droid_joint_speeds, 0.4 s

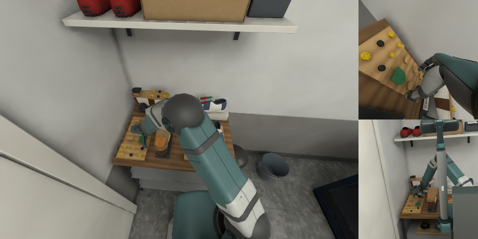R joints -48 42 105 -10 -38, 478 452 104, 41 -10 -91, 22 98 -1, 49, tips 15 3 125, 15 90 126, 6 44 74. Torso joints 652. Base. Head 5 50. Camera 17 180 813, 64 6 -77, 9 -100 0

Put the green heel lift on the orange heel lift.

[-0.01, 0.34, -0.26, -0.06, 0.10, 0.49, 0.000, 0.000, 0.000, 0.000, 0.000, 0.000, 0.000, 0.000, 0.000, 0.000, 0.000, 0.000, 0.000, 0.00, 0.00]
